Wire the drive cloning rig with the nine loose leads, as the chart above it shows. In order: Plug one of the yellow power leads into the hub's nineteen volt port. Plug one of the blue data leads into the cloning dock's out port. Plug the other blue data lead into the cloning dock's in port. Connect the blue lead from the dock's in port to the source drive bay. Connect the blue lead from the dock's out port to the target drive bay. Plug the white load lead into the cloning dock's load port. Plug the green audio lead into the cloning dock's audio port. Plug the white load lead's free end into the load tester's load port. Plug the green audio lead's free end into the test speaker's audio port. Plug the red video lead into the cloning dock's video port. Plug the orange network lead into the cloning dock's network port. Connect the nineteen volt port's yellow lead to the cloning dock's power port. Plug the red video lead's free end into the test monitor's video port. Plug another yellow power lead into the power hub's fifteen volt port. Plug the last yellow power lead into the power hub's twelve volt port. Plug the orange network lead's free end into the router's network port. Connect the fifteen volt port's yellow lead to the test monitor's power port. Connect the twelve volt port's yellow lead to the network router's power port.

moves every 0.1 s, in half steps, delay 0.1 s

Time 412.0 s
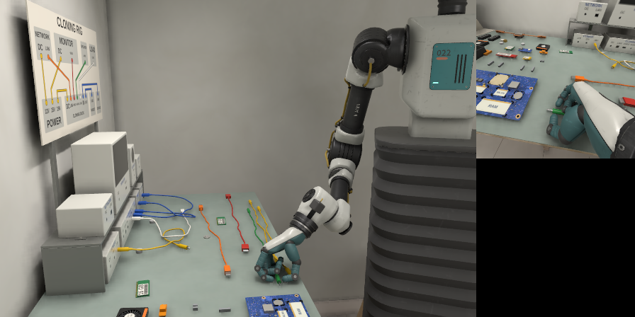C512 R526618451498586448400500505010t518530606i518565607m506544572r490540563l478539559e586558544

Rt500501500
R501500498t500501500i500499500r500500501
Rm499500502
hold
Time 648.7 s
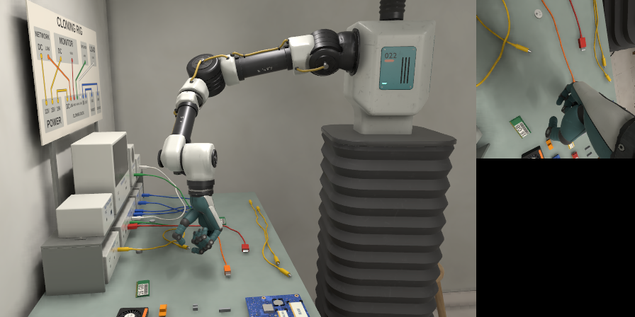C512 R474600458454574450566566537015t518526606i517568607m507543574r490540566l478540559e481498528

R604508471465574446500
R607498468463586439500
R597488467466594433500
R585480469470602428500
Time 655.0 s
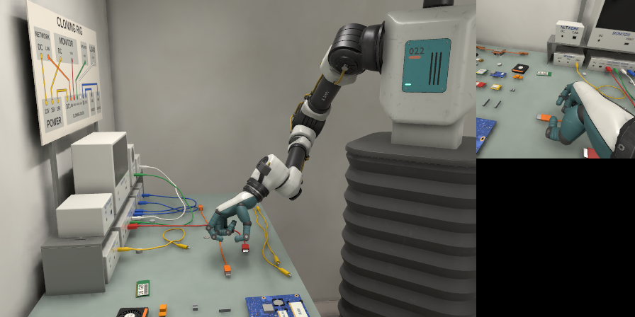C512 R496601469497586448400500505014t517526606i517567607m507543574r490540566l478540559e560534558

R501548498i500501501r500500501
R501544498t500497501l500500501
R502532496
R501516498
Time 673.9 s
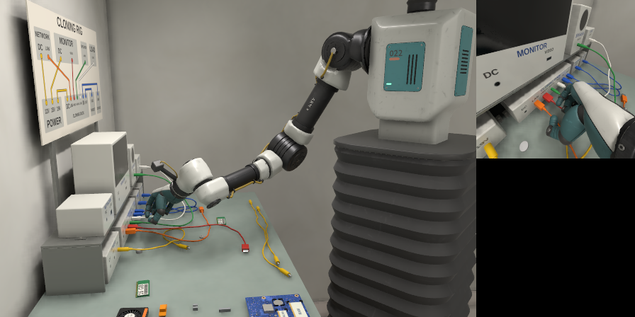C512 R436602510454586478450496587011t517528606i517566608m506544574r490541566l479539559e540555539

R500498489498432499500
R506498487498432499500
R509498489498434499500
R514496488498434499500
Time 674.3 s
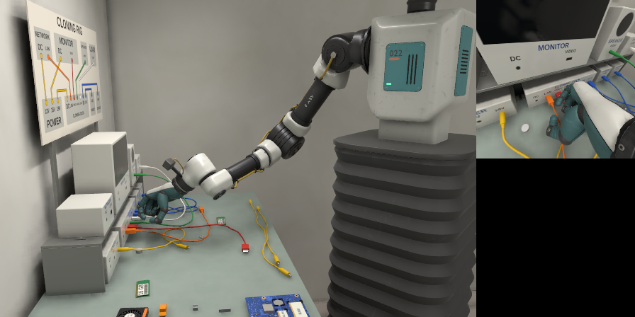C512 R436602508469586460418497557011t517528606i517566608m506544574r490541566l479539559e540548554

R516496489498434499500
R517496490498440499500
R517498490498446499500
R519498491501452498500
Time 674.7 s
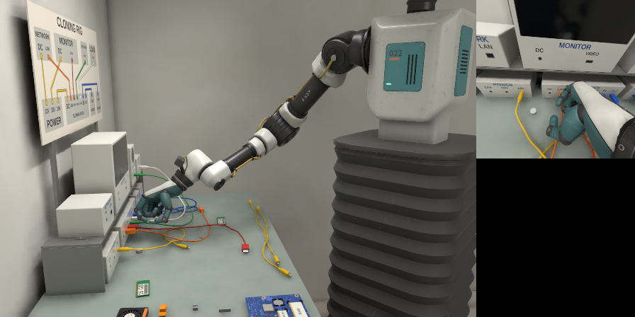C512 R440602505489586450401498517011t517528606i517566608m506544574r490541566l479539559e537539563

R518496493501454498500
R520496493501456498500
R520498493501456498500
R522498494501456498500
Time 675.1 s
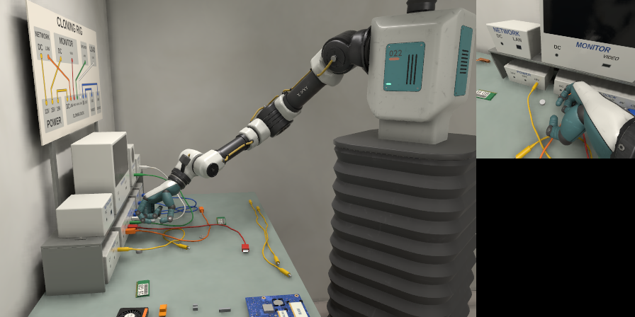C512 R444603504506586449401499486011t517528606i517566608m506544574r490541566l479539559e532532567

R525496493501456498500
R527496494501452498500
R531498494501446498500
R536502492500440500500
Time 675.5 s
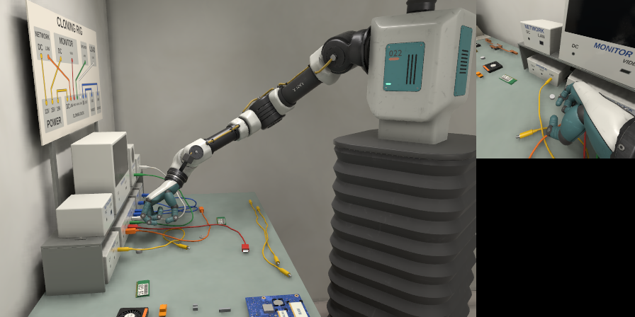C512 R448603504522586453410500457011t517528606i517566608m506544574r490541566l479539559e526527566

R540520487500442500500
R543538481500450500500
R537542479501464498500
R527532483501478498500
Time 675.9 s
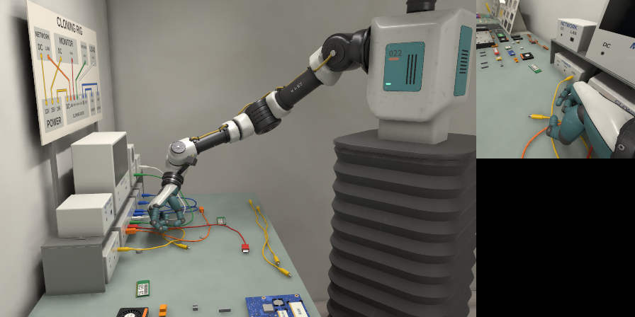C512 R456607502537586464431499427011t517528606i517566608m506544574r490541566l479539559e523532558

R515516491
hold
R503498499
R503498499
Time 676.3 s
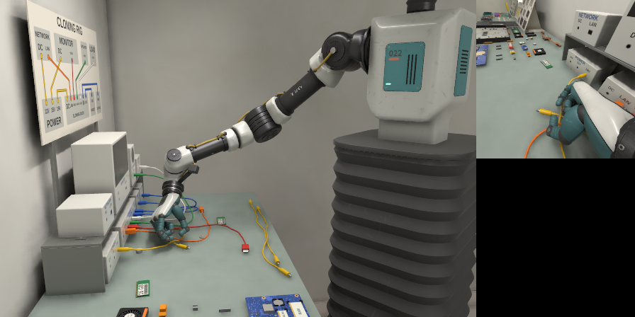C512 R459612500541585468439500421011t517528606i517566608m506544574r490541566l479539559e522536553

hold
hold
hold
R507500494500494500500
R513506490500486500500
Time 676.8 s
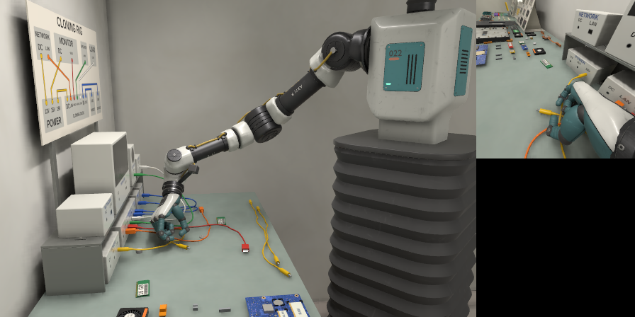C512 R459612500541586468439500421011t517528606i517566608m506544574r490541566l479539559e523536552

R517510486499482502500
R515510485501484503500
R514512487502488501500
R510512491
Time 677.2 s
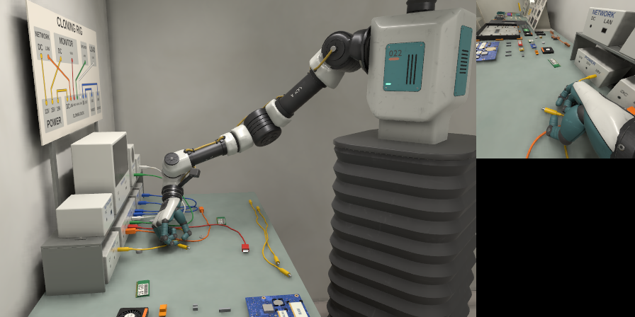C512 R462615498543586473447500415011t517528606i517566608m506544574r490541566l479539559e522538548

R509512495
R505510498
R504506500
hold
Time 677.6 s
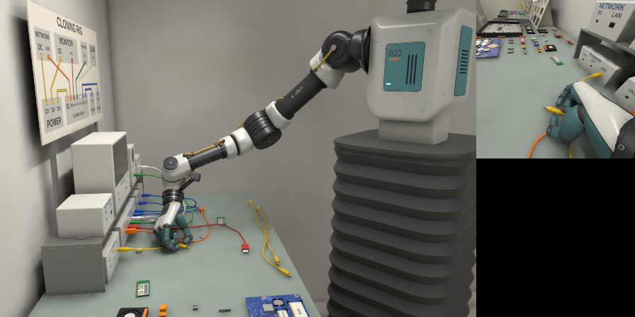C512 R463618497544586474449500414011t518528606i517566608m506544574r490541566l479539559e522539545

hold
Rt500505500i501495500
hold
hold
Ri500495500
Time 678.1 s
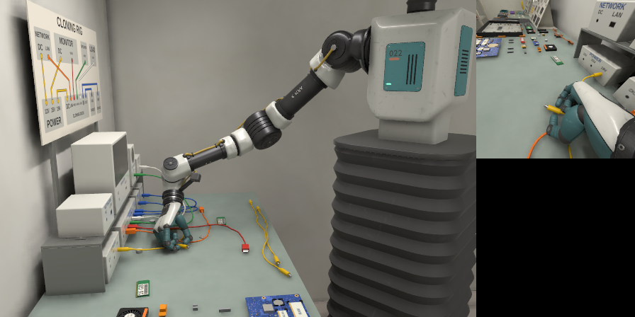C512 R463618498544586474449500414008t518530606i518562608m506544574r490541566l479539559e522539545

Ri500495500
Rt499499500i500495500
R502498496t500498500i501495500
Ri501495500
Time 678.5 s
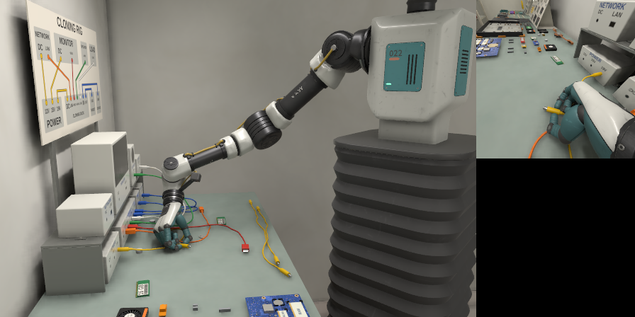C512 R463618498544586474449500414004t518532607i518557608m506544574r490541566l479539559e522539545

Ri501495500
Rt500502499i500499499
Rt500506498i501496497m500500498r500500499l500500499
Rt500510496i501493495m500500497r500500497l500500497
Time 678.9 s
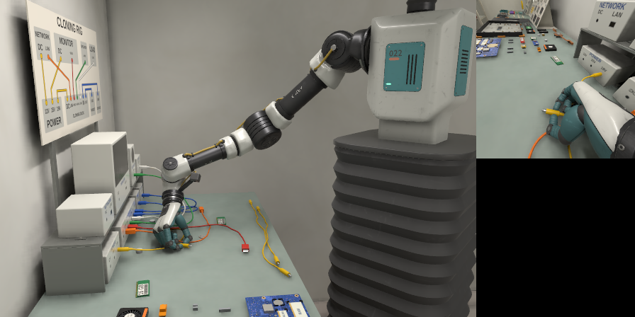C512 R463618497544586474449500414003t518530606i519553608m506544574r490541566l479539559e521539544

Rm500500497
Rt500507497m500500497r500500497l501500497
Rt500504498i501495498m500500497r500500497l501500498
Rt499505498i501494498m500500497l500500498
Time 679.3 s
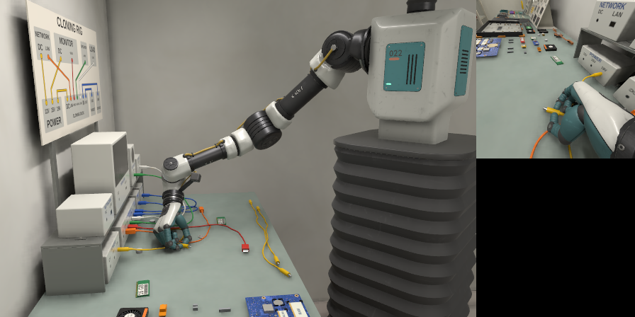C512 R463618497544586474449500414000t519534606i519554608m507544571r490541563l479539556e522540544

Rt499506497i501493497m500500497r500500497l500500498
R503496497t500508496i502491495m500500497l500500498
R509488495t500510495i502489494m500500497r499500497l500501498
R515478491500502500500t500512494i502488493m500500497l500501498
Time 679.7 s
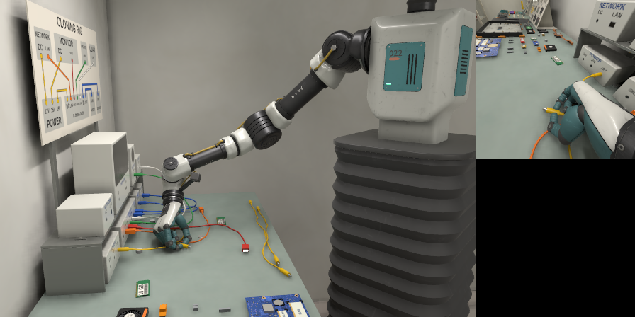C512 R463618497544586474449500414000t518534607i519554608m507544567r491540559l479540554e522539545

R526474485500508500500t500509496i500491495m500500497r500501498
R537476479500518500500t500506497i500493497m500501498l500501499
R555482469500530500500i500493496m500501498r500501499l500501499
R566482463500540500500t501507496r499501499
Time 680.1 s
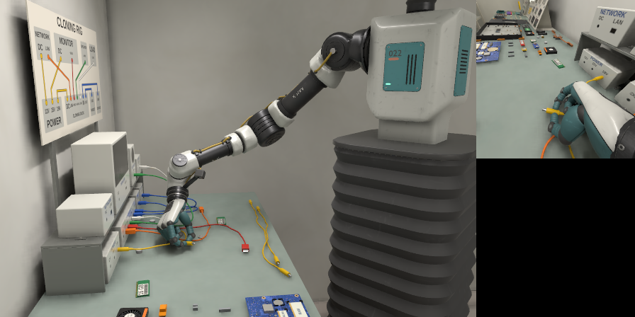C512 R467614495543586472444501417000t517534607i521553609m507544563r490541557l479541552e526538554

R562482461497544501500
R547482468497544501500t501508496i502491495r500501499
R530484476497544501500t501510495i502490494r500501499
R507484488497546503500t501511494i502489493
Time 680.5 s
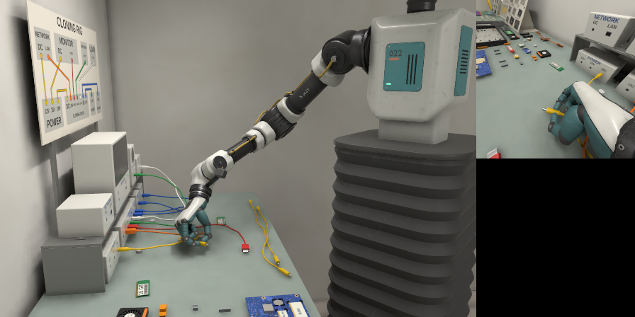C512 R477611488533586461424500435001t517534607i519553609m507545562r490542556l478542551e537536567

R489484495496550505500t501512493i501488492
R478482499496550505500t501513493i501487492
R478484501498550506500t502513493
R478484501499550506500
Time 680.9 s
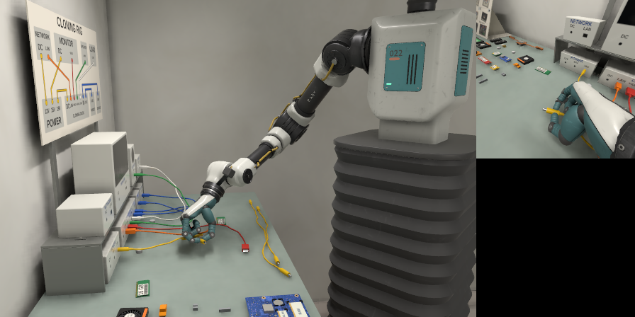C512 R476609487517586451408497462000t517534607i519553609m507545562r490543556l478542551e548541569

R477484503499554506500
R475484502499556506500
R473484502499556506500
R474484500500554504500
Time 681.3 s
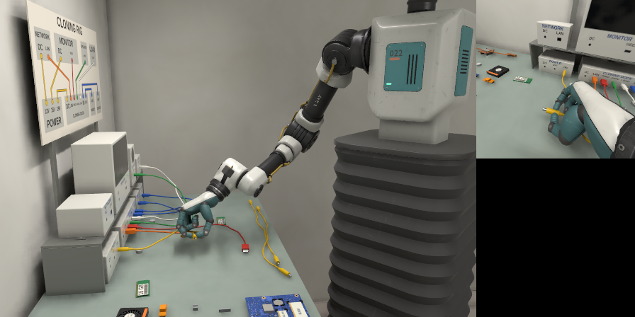C512 R471606487496586448400493496000t517534607i519553609m507545562r490543556l478542551e556547565

R478484501500550504500
R482486501502540505500
R487490501503530503500
R492494499501518503500i502488492
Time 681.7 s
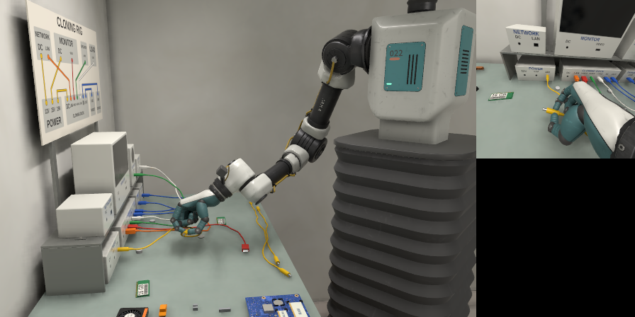C512 R466603488477585453405490528000t517534607i519553609m507545562r490543556l478542551e560554556

Rt501509495i501491494
Rt501507497i501493496
hold
Rt501507496
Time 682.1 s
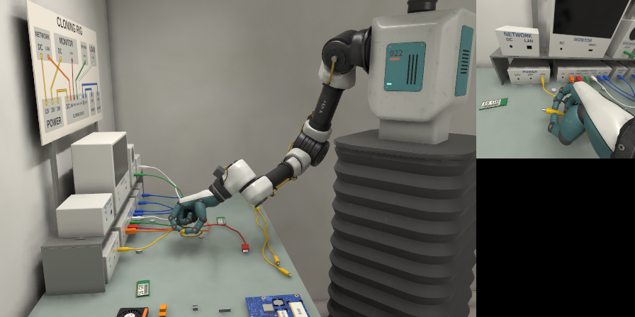C512 R464602488473585455407489536001t517533608i522553609m507545562r490543556l478542551e561556553

hold
hold
R501500498
hold
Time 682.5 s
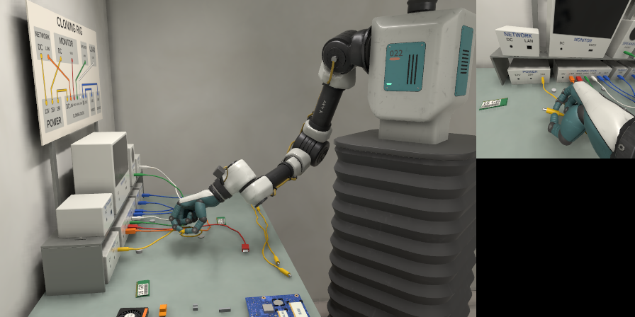C512 R464602488473585455407489536001t517533608i519553609m507545562r490543556l478542551e561556553

hold
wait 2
R501498503 B500500502
R501498509501502498500 B500500505
R502498516501504498500 B500500508
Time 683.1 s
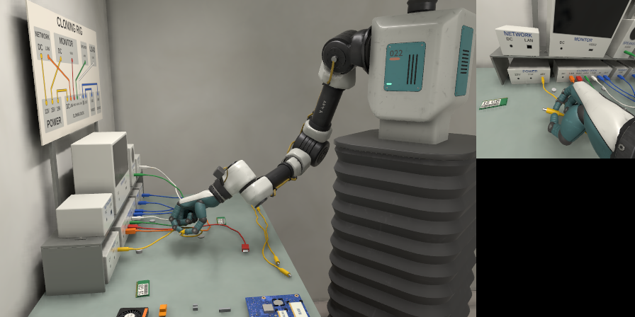C512 R464603488473585455407489535001t517533608i519553609m507545562r490543556l478542551e561556553

R501496522500504500500 B501500511
R503498529500506500500 B501501513
R503498534500508500500 B501501516
R503498538500508500500 B501500518
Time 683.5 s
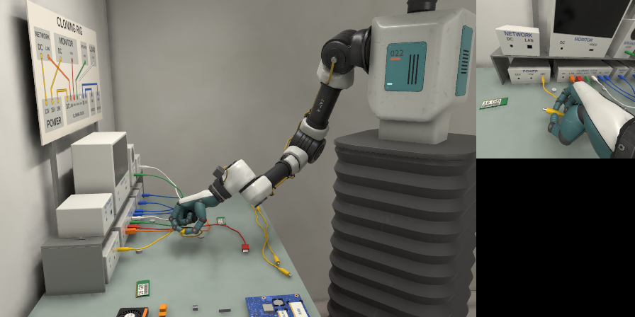C512 R464603488473585455407489535001t517533608i519553609m507545562r490543556l478542551e558553556

R503496543502508501500 B501500520
R503498549502508501500 B501501521
R505498550500510500500 B501501522
R505498550500510500500 B501501523
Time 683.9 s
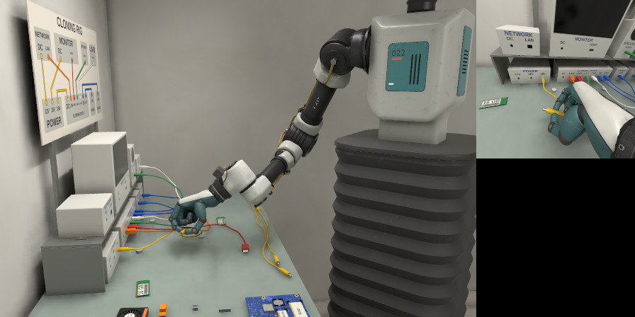C512 R464603488473585455407489535001t517533608i519553609m507545562r490543556l478542551e553548560

R504496552500510500500 B501501524
R504498552500510500500 B501500524
R504498552500510500500 B501500524
R503498549500510500500 B501501523
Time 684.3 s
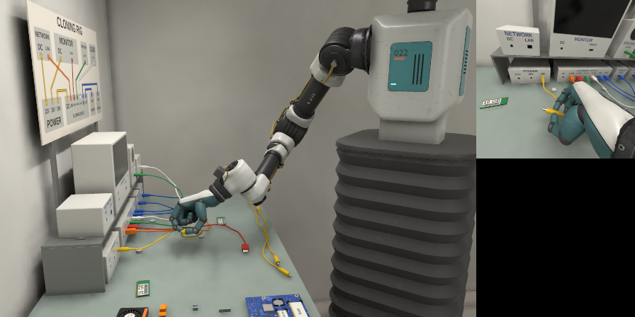C512 R464603488473585455407489535001t517533608i519553609m507545562r490543556l478542551e545540563

R503498545502510501500 B501501521
R505498539502510501500 B501500519
R504498537500508500500 B501500517
R503498534500506500500 B501501515
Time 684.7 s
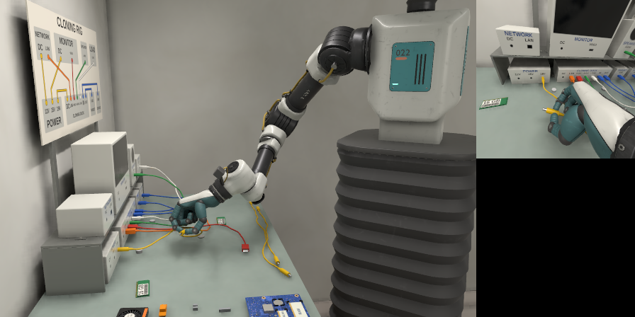C512 R464603488473585455407489536001t517533608i519553609m507545562r490543556l478542551e538533564

R502498527500504500500 B501501513
R502496520500504500500 B501500510
R502496512 B500500507
R499498506501502498500
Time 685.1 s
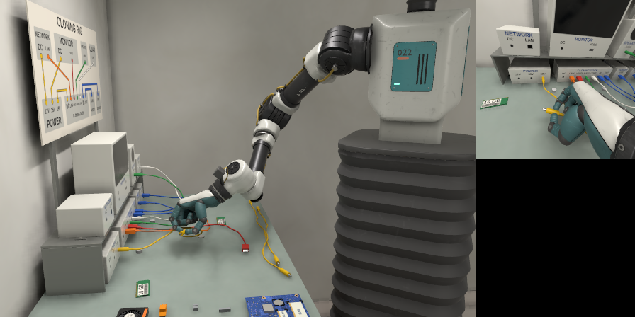C512 R464603488473585455407489535001t517533608i519553609m507545562r490543556l478542551e532527564

hold
hold
hold
hold
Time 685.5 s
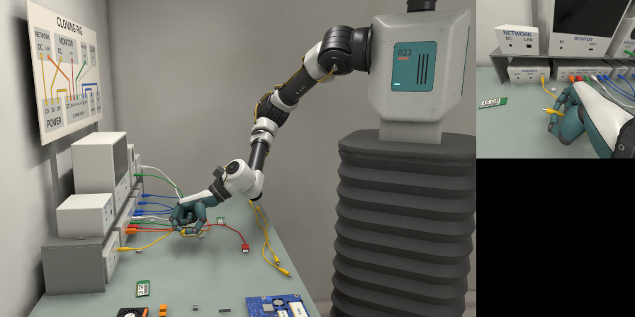C512 R464603489474585455407490535001t517533608i519553609m507545562r490543556l478542551e531526564

R495498502502510501500
R489498506501520503500
R482498512502532505500
R476498516504542506500
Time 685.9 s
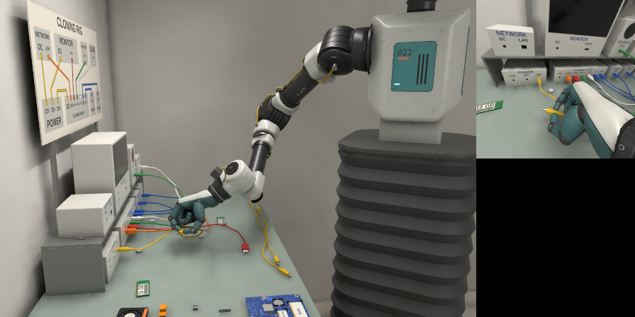C512 R463603490469585458410489543001t518533608i519553609m507545562r490543556l478542551e532528563

R471498518504550506500
R468498519506554507500
R467500521507556505500t500508496i501492495
R467498521507556505500t501509495i502491494
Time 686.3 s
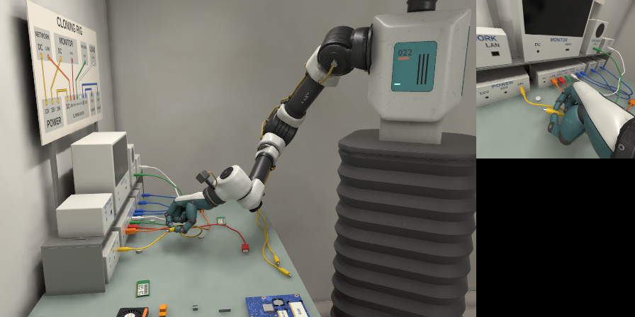C512 R456603494454584473430484570001t518533608i519553609m507545562r490543556l478542551e537540555

R467498521508556506500t501511494i502490493
R467500521509554504500t501512494i502489493
R466502518507552503500t501510495i502490494
R461506514506544501500t501509495i501491494
